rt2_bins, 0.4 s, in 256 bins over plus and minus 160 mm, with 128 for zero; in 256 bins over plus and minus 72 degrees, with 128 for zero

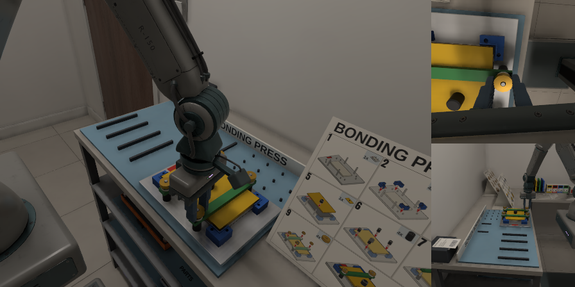R 375 -202 904, 0 0 -100, -99 -12 0, 27. Base. Camera 121 -455 1323, 62 54 -58, 69 -72 7

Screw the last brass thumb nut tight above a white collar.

0 128 128 128 128 128 39 203 128 128 128
